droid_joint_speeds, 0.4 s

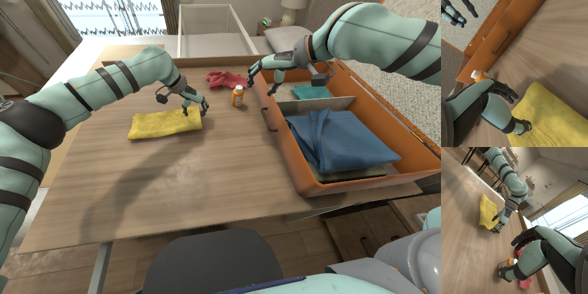R joints 89 86 -64 114 117 -53 8, 524 -190 174, 17 9 -98, 57 80 18, 48, tips 13 9 105, 18 70 105, 3 69 106. L joints 90 35 -68 69 122 -76 -19, 590 12 34, 5 12 -99, -5 99 12, 48, tips 13 -9 105, 18 -69 106, 3 -69 106. Torso joints 193. Base. Head -9 46. Camera 170 -13 431, 54 -10 -83, -15 -99 3

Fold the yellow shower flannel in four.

[0.00, 0.00, 0.00, 0.00, 0.00, 0.00, 0.00, 0.41, 0.000, 0.000, 0.000, 0.000, 0.000, 0.000, 0.000, 0.000, 0.000, -0.06, -0.06, 0.00, -0.09, -0.01, 0.01, -0.06, 0.40, 0.000, 0.000, 0.000, 0.000, 0.000, 0.000, 0.000, 0.000, 0.000, 0.000, 0.000, 0.000, 0.000, 0.00, 0.00]
